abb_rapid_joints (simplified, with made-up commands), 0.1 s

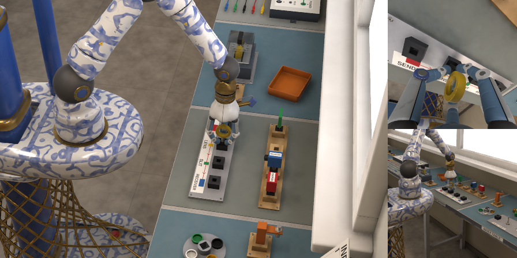R joints -44 39 -33 113 27 37 85, 464 110 47, 0 -7 -100, 0 -100 7, 15, tips 0 -12 145, 14 10 147, -15 10 147. Torso joints 529. Base. Camera 627 -1306 1404, -13 72 -68, 98 18 0
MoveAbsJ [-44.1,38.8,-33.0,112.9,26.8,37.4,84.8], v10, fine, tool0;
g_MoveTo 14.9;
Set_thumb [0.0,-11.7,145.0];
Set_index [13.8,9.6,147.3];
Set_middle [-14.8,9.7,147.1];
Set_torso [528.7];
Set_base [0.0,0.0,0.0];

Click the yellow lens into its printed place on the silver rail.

MoveAbsJ [-42.8,40.7,-31.7,112.5,27.9,36.3,83.9], v80, fine, tool0;
g_MoveTo 0.0;
Set_thumb [0.0,2.9,137.5];
Set_index [-9.0,-4.9,132.3];
Set_middle [7.5,-4.5,132.0];
Set_torso [526.8];
Set_base [0.0,0.1,0.0];
